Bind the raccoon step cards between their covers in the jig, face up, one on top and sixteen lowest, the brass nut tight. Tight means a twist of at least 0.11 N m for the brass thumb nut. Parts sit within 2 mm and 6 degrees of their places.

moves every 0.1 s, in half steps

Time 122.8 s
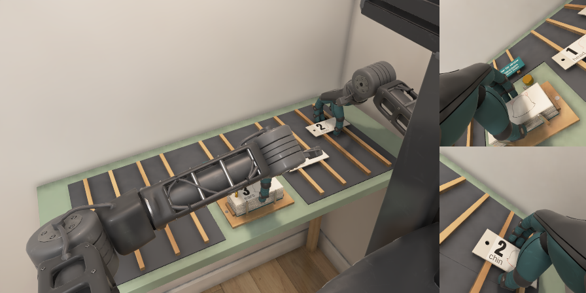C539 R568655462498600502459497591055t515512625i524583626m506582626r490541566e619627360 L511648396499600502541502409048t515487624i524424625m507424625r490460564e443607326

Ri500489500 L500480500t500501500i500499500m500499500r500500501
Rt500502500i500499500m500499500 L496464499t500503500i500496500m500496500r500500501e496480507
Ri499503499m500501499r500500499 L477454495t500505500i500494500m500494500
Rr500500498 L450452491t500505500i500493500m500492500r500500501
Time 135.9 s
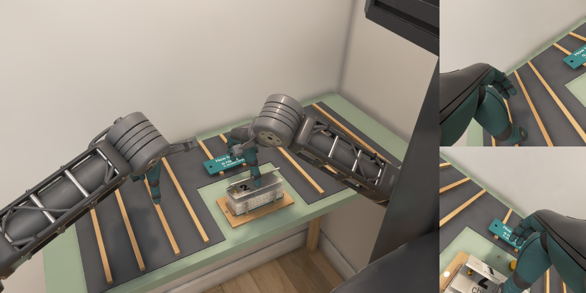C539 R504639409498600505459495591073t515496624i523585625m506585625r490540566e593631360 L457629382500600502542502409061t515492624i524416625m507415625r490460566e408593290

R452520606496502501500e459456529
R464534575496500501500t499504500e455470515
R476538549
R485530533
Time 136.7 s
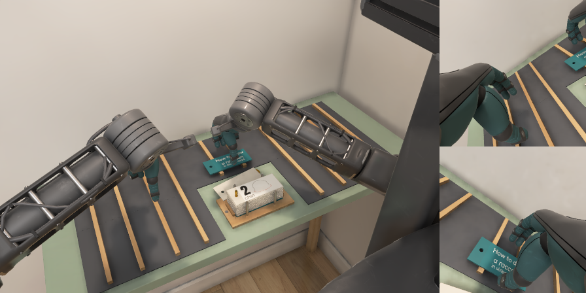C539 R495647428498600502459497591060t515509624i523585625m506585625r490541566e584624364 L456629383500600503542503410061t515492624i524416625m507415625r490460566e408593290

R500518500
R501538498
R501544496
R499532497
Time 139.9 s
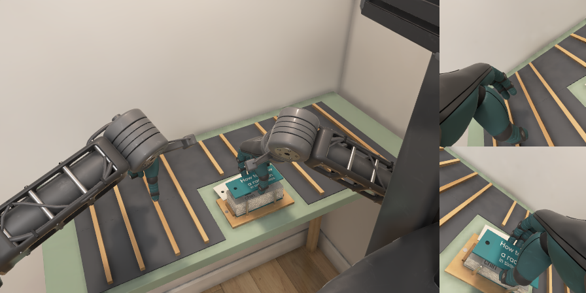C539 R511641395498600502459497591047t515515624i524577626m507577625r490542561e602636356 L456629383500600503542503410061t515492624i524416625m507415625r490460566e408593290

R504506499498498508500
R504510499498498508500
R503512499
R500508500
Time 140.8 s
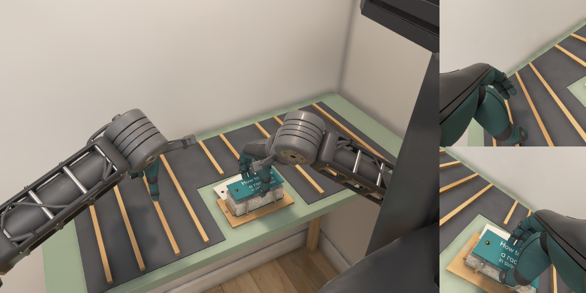C539 R511642395494600501458497591047t515515624i524577626m507577625r490542561e604637354 L456629383500600503542503410061t515492624i524416625m507415625r490460566e408593290

R499490502
R497494501
hold
R500498500
hold
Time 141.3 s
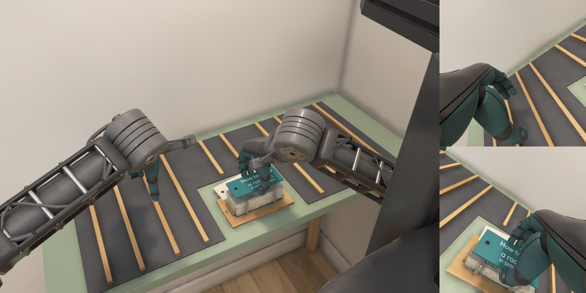C539 R511641395494600501458497591047t515515624i524577626m507577625r490542561e604637355 L456629383500600503542503410061t515492624i524416625m507415625r490460566e408593290

hold
R500502500
R500506500500498500500
R500508500
R500508500
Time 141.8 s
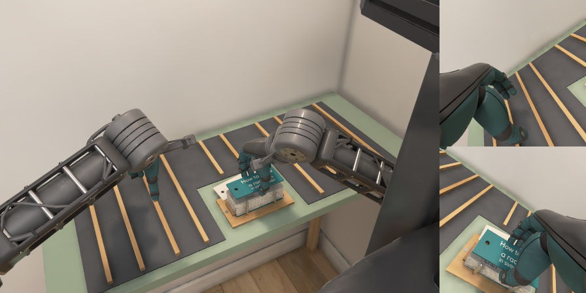C539 R511642395494600501457497590047t515515624i524577626m507577625r490542561e604637354 L456629383500600503542503410061t515492624i524416625m507415625r490460566e408593290

hold
hold
hold
R500510500
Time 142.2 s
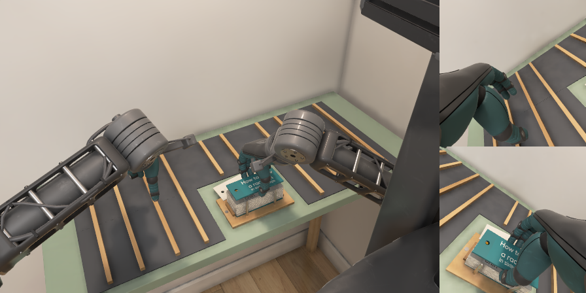C539 R511643395494600501457497590047t515515624i524577626m507577625r490542561e604637354 L456629383500600503542503410061t515492624i524416625m507415625r490460566e408593290

R501518498499502502500t499505499m500498500
R501516498
R500506500
hold
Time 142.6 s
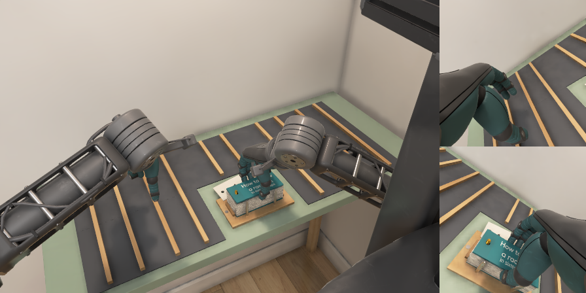C539 R511645395493600500458497591047t514516624i524577626m507578626r490542561e605638353 L456629383500600503542503410061t515492624i524416625m507415625r490460566e408593290

hold
hold
R500490500
R500482500
R500476500
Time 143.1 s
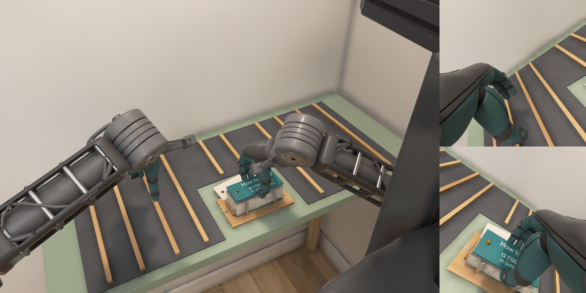C539 R511644395493600501458497591047t514516624i524577626m507578626r490542561e605638354 L456629383500600503542503410061t515492624i524416625m507415625r490460566e408593290

R500476500
R500476500t501504500
R500478500
Re497490510
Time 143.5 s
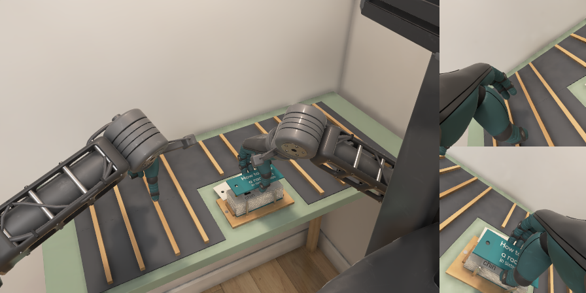C539 R511639395493600500458497591047t515515624i524577626m507577626r490542561e603636355 L456629383500600503542503410061t515492624i524416625m507415625r490460566e408593290

R498494499
R500500500
hold
hold
Lt500505501i500492500m499497500r500500501
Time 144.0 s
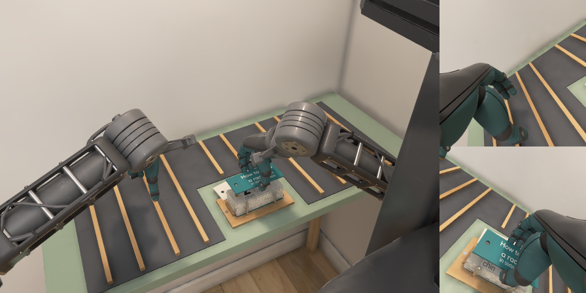C539 R511638395493600500458497591047t515515624i524577626m507577626r490542561e603635356 L456629383500600503542503410061t515492624i524416625m507415625r490460566e408593290

Lt499520498i499477495m499485497r499498515
Lt499533492i498466489m499470492r497475542
Lt498535485i497467486m498463486r496438546
Lt499525485i498476486r497413520
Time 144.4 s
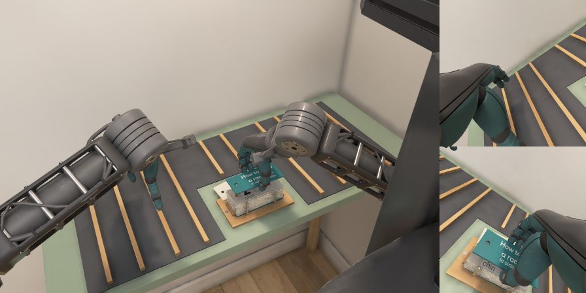C539 R511638395493600500458497591047t515515624i524577626m507577626r490542561e603635356 L456629383500600503542503410096t514528615i522378613m505381616r487420615e408593290

Lt500513489m499485491r500433497
Lt502505495m499492495
Lt502502498m500496497r501491494
R501500503 L502500501t501497503i500505504m500504504r500504504
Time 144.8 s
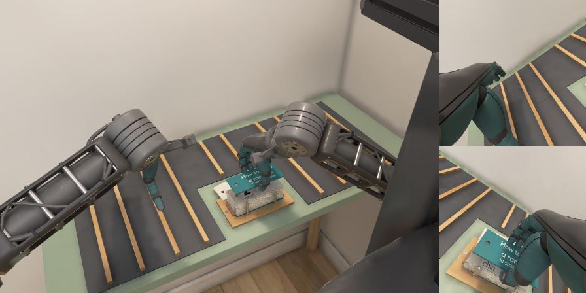C539 R511638395493600500458497591047t515515624i524577626m507577626r490542561e603635356 L456629383500600503542503410096t515536607i521370607m504370609r487370605e408593290

R512496510 L514504509500504500500t500495505r500505504
R524492522 L530508518500512500500i500504504r500505504
R548494542 L548510528500530500500t500496503i500504503m500505503r500505504
R567496561 L557512533498548499500t500497502i500504504m500504503
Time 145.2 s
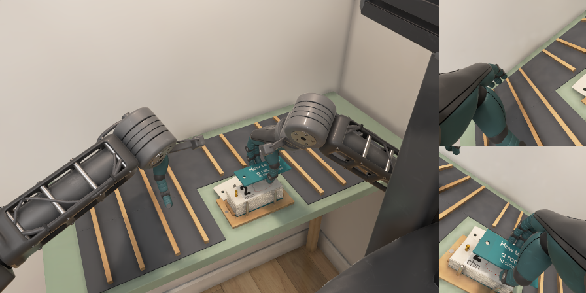C539 R517637401493600501458497591047t515515624i524577626m507577626r490542561e607635356 L463630387500600503529503404096t515530612i521376612m504377615r487377611e410594293

R580500571498502499500 L565514535498562499500i500504503r500502502
R585500577 L566516537500568500500t500497501e514502528
R588508580 L566516537500570500500t500500499
R588514580 L566514537500572500500t500499501
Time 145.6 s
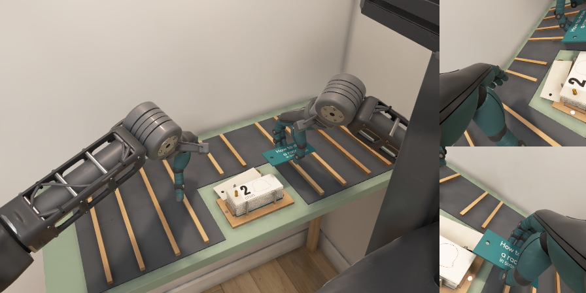C539 R535638417493600500458497591047t515515624i524577626m507577626r490542561e619632356 L476633395500600501482501402096t515528613i521379615m504379616r487379612e413595299

R584522574499502502500 L568514538500572500500t500502499
R574524565 L567514540500572500500
R556520549 L567516540500572500500
R537514535 L566516537500570500500
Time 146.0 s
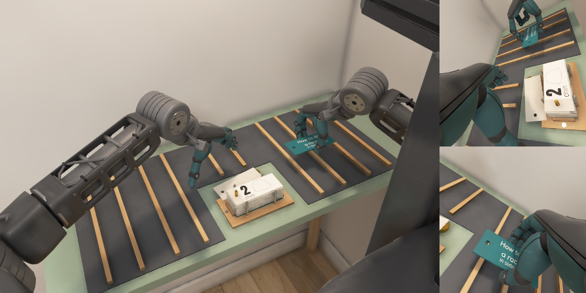C539 R547642428492600499459498591047t515515624i524577626m507577626r490542561e628630355 L489636402500600501441501419096t515530612i521379615m504379616r487378612e420597310

R517506518 L566520537500564500500
L562524536499554502500
R500500500 L548532528499532502500
L529536515502512501500
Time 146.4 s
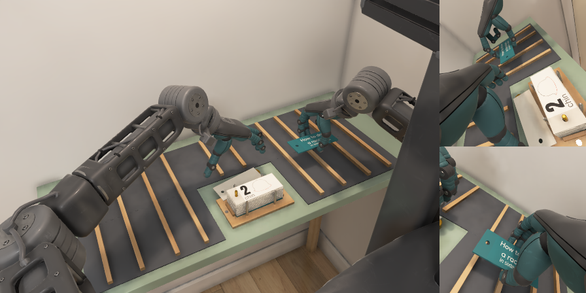C539 R550643430492600500459497591047t515515624i524577626m507577626r490542561e629630355 L502642409500600500416500446096t515530612i521379615m504379616r487378612e433600321

L511526506502502501500
hold
L499500502
hold
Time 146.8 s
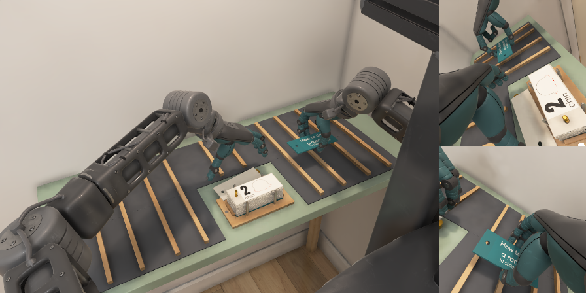C539 R549643430492600500459497591047t515515624i524577626m507577626r490542561e629630354 L503644409500600501415500447096t515530612i521379615m504379616r487378612e434601322

L501502498
L501512496501502498500
L502526494501506496500e497508495
L502538492502508494500
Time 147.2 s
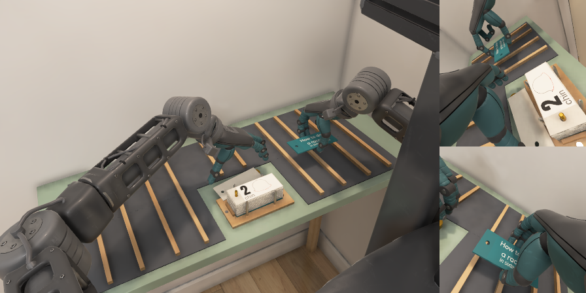C539 R549643430492600500459497591047t515515624i524577626m507577626r490542561e629630354 L503647409501600501414502449096t515530612i521379615m504379616r487378612e434602321

L502544494501510496500
L501544496
L503536499501504498500
L500528500
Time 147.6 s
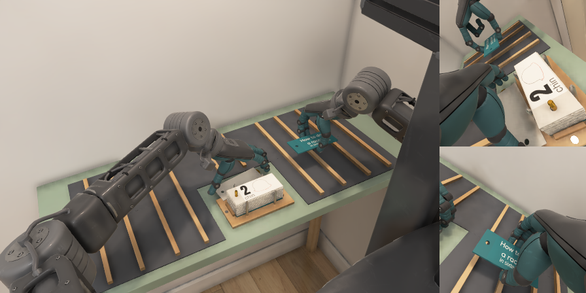C539 R549643430492600500459497591047t515515624i524577626m507577626r490542561e629630355 L503656408503600502412504453096t515530612i521379615m504379616r487378612e435606320

L500522500
L500514500
hold
hold
hold
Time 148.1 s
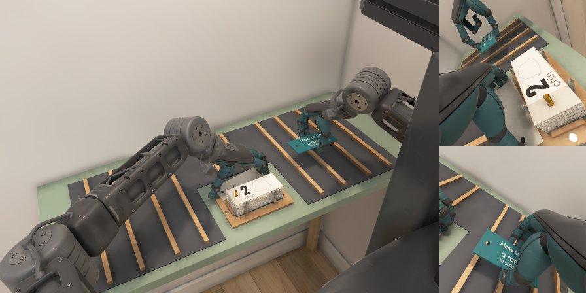C539 R549643430492600500459497591047t515515624i524577626m507577626r490542561e629630355 L503658408503600502412504453096t515530612i521379615m504379616r487378612e436608320

L500498500t500495504i500510507m500511507r500511507
Lt500489507i500511508m500512508r500512508
Li500512507m500512507r500512508
Lt500492505i500512506m500496497r500511504
